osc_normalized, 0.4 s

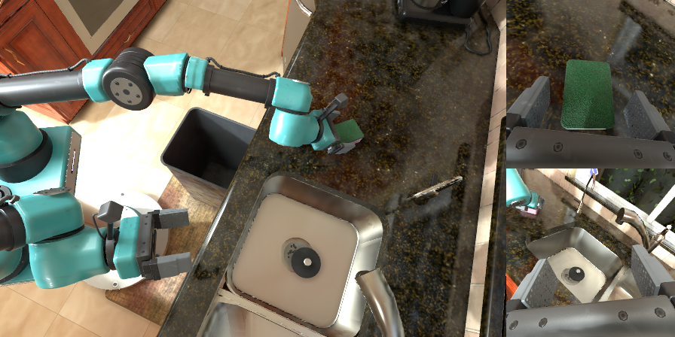R 575 -226 1129, 99 5 -14, 12 -84 53, 94. L 978 41 963, 86 14 -50, 16 -99 0, 94. Camera 680 -308 1634, 6 37 -93, 99 -12 2

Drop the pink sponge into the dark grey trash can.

[0.001, -0.001, 0.000, 0.000, 0.000, 0.000, -1.00, 0.013, 0.000, -0.114, 0.002, -0.007, 0.001, 0.11]
